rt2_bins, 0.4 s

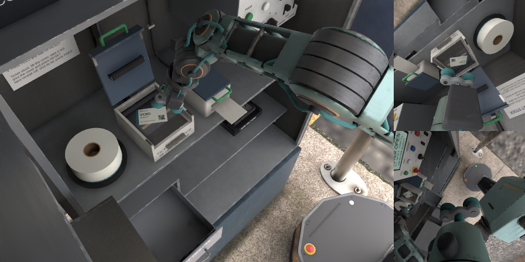R 386 37 1445, 0 3 -100, -67 -75 -2, 40. L 616 482 1114, 31 19 -93, 66 66 36, 40. Camera 168 785 1796, 42 -37 -83, -68 -74 -1

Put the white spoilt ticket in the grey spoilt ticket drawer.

0 128 128 128 128 128 128 0 169 119 96 105 119 120 0
